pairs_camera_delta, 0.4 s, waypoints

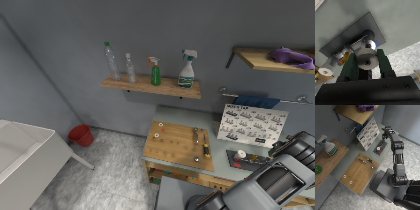R 727 313 643, -1 74 68, 83 39 -41, 42. Base. Camera 808, 0 -74 -68

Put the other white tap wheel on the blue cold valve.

position x=+0 y=+20 z=+16 rotation rx=+0.0 ry=+0.3 rz=-0.4 grip=-9 | base forward=+0 left=+0 turn_left=+0.0
